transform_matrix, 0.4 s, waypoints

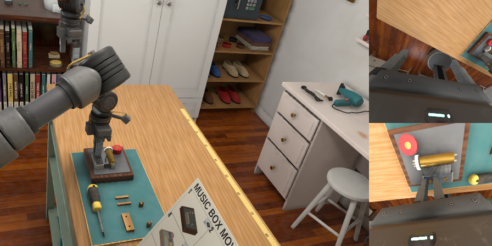R 519 -25 78, 0 0 -100, -16 -99 0, 15. L 546 319 278, 0 0 -100, 0 -100 0, 110. Base. Camera -24 -1012 910, 59 63 -51, 79 -58 20
right matrix: 0.986 -0.164 0.000 0.519 -0.164 -0.986 -0.002 -0.025 0.000 0.002 -1.000 0.078; gripper: 0.015
left matrix: 1.000 0.000 0.000 0.546 0.000 -1.000 -0.001 0.319 0.000 0.001 -1.000 0.278; gripper: 0.110
base: 0.000 0.000 0.000

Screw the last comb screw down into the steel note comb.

right matrix: 0.663 0.749 0.000 0.519 0.749 -0.663 -0.002 -0.025 -0.001 0.001 -1.000 0.078
left matrix: 1.000 0.000 0.000 0.546 0.000 -1.000 0.000 0.319 0.000 0.000 -1.000 0.277
